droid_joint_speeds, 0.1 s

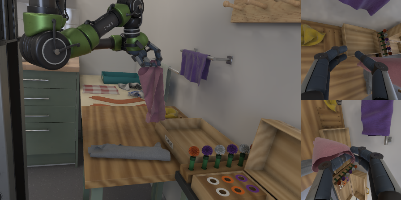R joints -37 -6 128 -1 -110 31, 453 0 332, 76 14 -64, 64 -1 77, 0, tips 0 -5 142, 12 7 145, -12 6 145. L joints 18 -11 109 73 -88 60, 500 165 260, 60 -39 -70, -14 -91 39, 18, tips 0 18 146, 12 -17 147, -12 -17 146. Torso joints 794. Camera 199 -919 455, 25 93 -28, 97 -23 10

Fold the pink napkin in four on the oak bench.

[0.00, 0.00, 0.00, 0.00, 0.00, 0.00, 1.00, 0.000, 0.000, 0.000, 0.000, 0.000, 0.000, 0.000, 0.000, 0.000, 0.06, -0.02, 0.09, 0.01, -0.08, 0.05, 0.79, 0.000, 0.021, 0.001, 0.000, -0.020, 0.001, 0.000, -0.017, 0.001, 0.000]
